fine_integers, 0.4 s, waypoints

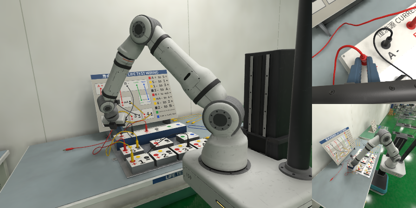R 296 -525 100, -32 -49 -81, -84 54 1, 11. Base. Camera 478 441 421, -38 -91 -19, -91 40 -7
29585,-52524,10036,12380,-22415,3869,1061,0,0,0

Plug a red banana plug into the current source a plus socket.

29540,-52614,9410,12398,-22430,3855,0,1,-3,2
